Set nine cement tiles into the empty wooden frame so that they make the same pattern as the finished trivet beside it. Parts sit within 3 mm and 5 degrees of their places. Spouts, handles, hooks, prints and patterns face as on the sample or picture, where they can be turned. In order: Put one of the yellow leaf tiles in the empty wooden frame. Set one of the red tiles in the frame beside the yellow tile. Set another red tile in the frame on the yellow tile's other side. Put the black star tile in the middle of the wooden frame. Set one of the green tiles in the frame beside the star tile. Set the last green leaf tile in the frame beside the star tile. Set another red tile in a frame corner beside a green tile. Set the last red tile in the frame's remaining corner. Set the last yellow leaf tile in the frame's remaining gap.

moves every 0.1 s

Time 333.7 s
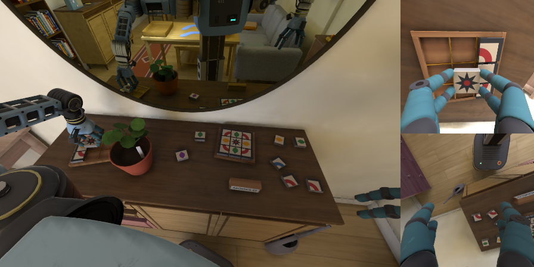C550 R603591267500600500410500544112t519434631i519566631m481566631r481434631e617527192 L383635352482598503403483483042t519528631i519470631m481470631r481529631e384552280 E526550

hold
hold
hold
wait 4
L500505498
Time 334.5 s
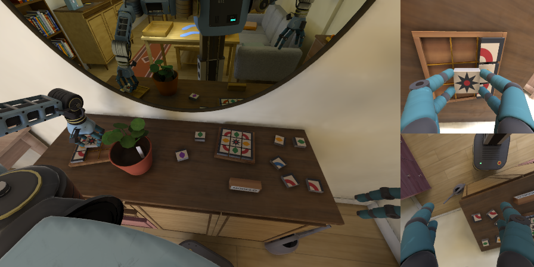C550 R603591267500600500410500544112t519434631i519566631m481566631r481434631e617527192 L384635352482598503403483483042t519528631i519470631m481470631r481529631e384552280 E526550

L500510498501499500500
L500512498
L500510499
L500507499
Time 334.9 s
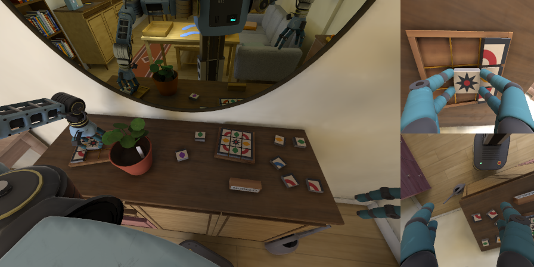C550 R603591267500600500410500544112t519434631i519566631m481566631r481434631e617527192 L384639352482598504403483482042t519528631i519470631m481470631r481529631e384552281 E526550

L501504499
L502502498
L503500497
L502500498498500500500
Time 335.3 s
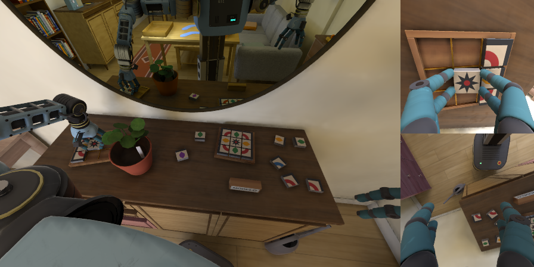C550 R603591267500600500410500544112t519434631i519566631m481566631r481434631e617527192 L384640352482598504403483482042t519528631i519470631m481471631r481529631e384552281 E526550

L501500499496500499500
hold
hold
hold
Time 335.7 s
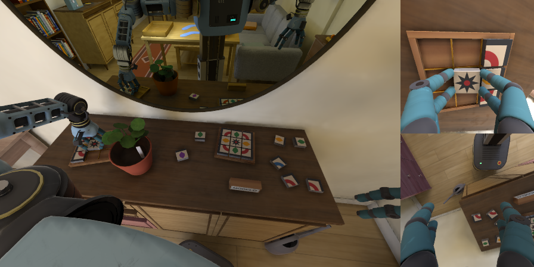C550 R603591267500600500410500544112t519434631i519566631m481566631r481434631e617527192 L384640352483599500403483483042t519528631i519470631m481471631r481529631e385553283 E526550

hold
Lt500495499i500509498m500508498r500492498
Lt500501500i500501500m500501500r500501500
L501498498t500502500i500498500m500498500r500502500
Lt500504500i500496500m500496500r500504500
Lt500504500i500495500m500495500r500504500
Li500497500m500497500r500503500
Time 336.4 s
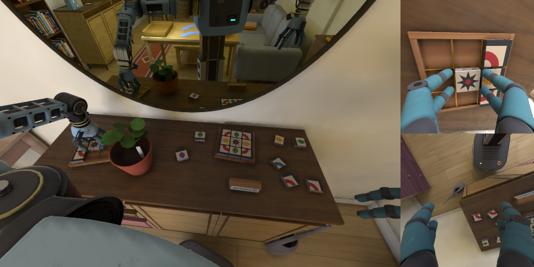C550 R603591267500600500410500544112t519434631i519566631m481566631r481434631e617527192 L384640352483599500403483483051t519533631i519466631m481466631r481533631e385553283 E526550

Lt500502500m500498500r500502500
hold
Lr500501500
hold
L500499499
hold
L499499499
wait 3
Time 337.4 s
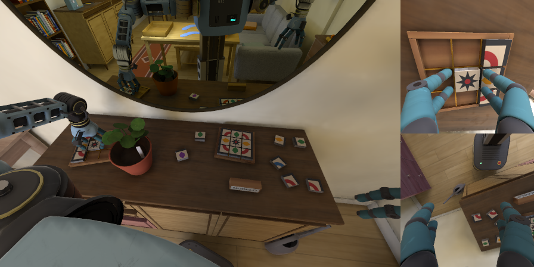C550 R603591267500600500410500544112t519434631i519566631m481566631r481434631e617527192 L384639352483599500403483483053t519534631i519465631m481465631r481535631e385553283 E526550

L500493499t500506500i500494500m500494500r500506500
L501485499
L503470500500500497500e496501491
L507456503500500493500e497501488
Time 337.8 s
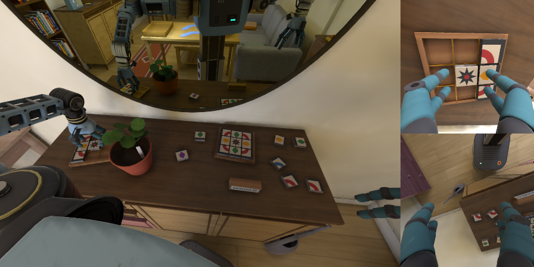C550 R603591267500600500410500544112t519434631i519566631m481566631r481434631e617527192 L385634352485599500403485483063t519540631i519460631m481460631r481540631e384552281 E526550

L516443510500501489500e499502494
L528435517500502487500
L543435525500503489500
L556441530499504492500
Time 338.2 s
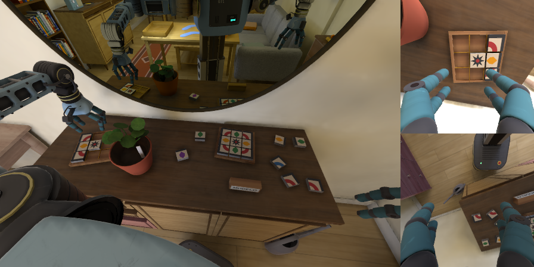C550 R603590267500600500410500544112t519434631i519566631m481566631r481434631e617526192 L394614358497600501401497485064t519540631i519460631m481460631r481540631e384553281 E526550

L566454532499504495500
L572467532500504498500
L576481529500505499500
L577491525500505499500
